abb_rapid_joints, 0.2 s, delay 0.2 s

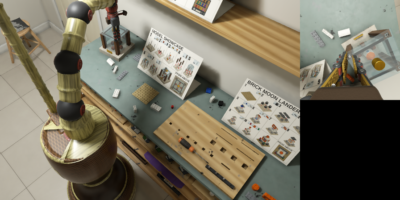R joints -40 28 23 68 0 60 -128, 562 447 189, 1 0 -100, 19 98 0, 15. Torso joints 216. Base. Camera -65 -753 1298, 35 47 -81, 79 -61 -1
MoveAbsJ [-40.2,27.6,23.3,68.0,-0.5,60.3,-128.5], vmax, fine, tool0;
g_MoveTo 15.0;
Set_torso [216.1];
Set_base [0.0,0.0,0.0];

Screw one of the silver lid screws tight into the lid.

MoveAbsJ [-40.5,28.3,23.1,67.5,-0.5,60.5,-166.4], vmax, fine, tool0;
g_MoveTo 0.0;
